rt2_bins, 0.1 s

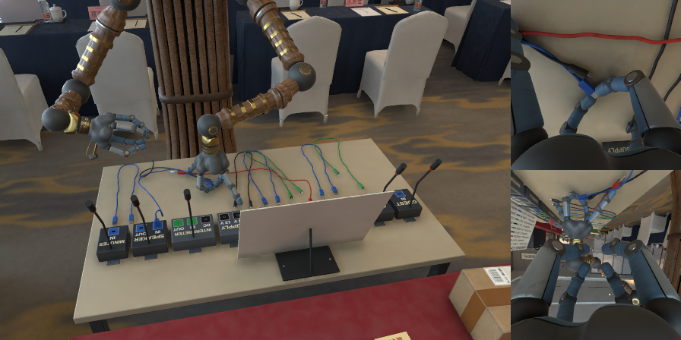R 531 -221 221, -10 90 -43, -80 18 57, 38, tips 0 -29 179, 29 0 179, 0 29 179, -29 0 178. L 585 14 -2, 0 0 -100, -61 79 0, 5, tips 0 12 160, 144 0 160, 0 -13 160, -141 0 162. Base. Camera 1773 -47 965, -79 15 -60, 19 98 0

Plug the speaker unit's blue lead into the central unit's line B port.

0 128 128 128 128 128 128 205 128 128 128 128 128 128 128 128 128 128 128 128 128 128 132 128 128 128 255 128 128 128 128 128 128 128 128 128 128 128 128 128 128 128
